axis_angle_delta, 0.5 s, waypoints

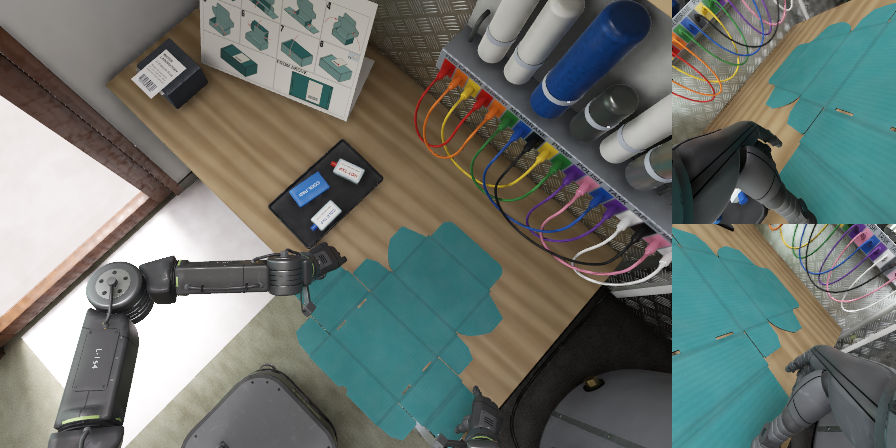R 564 -211 40, -8 -2 -100, 97 24 -9, 59, tips 13 -11 103, 13 85 105, 5 37 62, -9 34 56, -18 32 51. L 566 218 37, -8 2 -100, -97 24 8, 60, tips 13 11 103, 13 -87 104, 5 -37 63, -8 -34 55, -18 -33 50. Base. Camera 492 118 1059, 16 15 -98, 70 -72 0

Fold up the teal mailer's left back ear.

right position: 0.3 0.1 0.8; rotation: 0.07 0.93 0.37 0.1; gripper: 6.0; thumb: 0.0 0.0 0.0; index: 0.0 0.3 -0.1; middle: 0.0 0.0 0.0; ring: 0.0 0.0 0.1; little: 0.0 0.0 0.1
left position: 0.2 0.0 0.8; rotation: -0.80 0.58 -0.12 0.1; gripper: 6.0; thumb: 0.0 0.0 0.0; index: 0.0 -0.2 -0.1; middle: 0.0 -0.1 0.0; ring: 0.0 0.0 0.0; little: 0.0 0.0 0.0
base: 0.0 0.0 0.0
